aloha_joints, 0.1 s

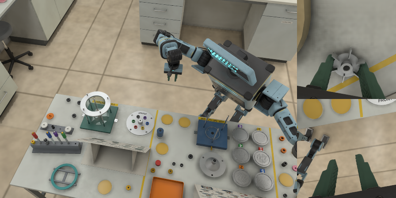R joints 157 60 -90 117 121 -108 25, 387 -280 311, 0 1 -100, 61 -79 -1, 32. L joints 119 66 -106 39 -76 77 -130, 489 712 14, 1 -1 -100, 98 -19 1, 41. Torso joints 345. Base. Camera 1238 360 1539, -41 -42 -81, -71 70 0
[2.069, 1.151, -1.846, 0.677, -1.319, 1.350, -2.267, 0.37, 2.737, 1.043, -1.570, 2.047, 2.117, -1.885, 0.433, 0.29, 0.345, 0.000, 0.000, 0.000]

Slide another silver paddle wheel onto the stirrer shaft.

[2.151, 1.185, -1.842, 0.739, -1.372, 1.411, -2.231, 0.28, 2.738, 1.045, -1.570, 2.048, 2.117, -1.885, 0.433, 0.29, 0.345, 0.000, 0.000, 0.000]
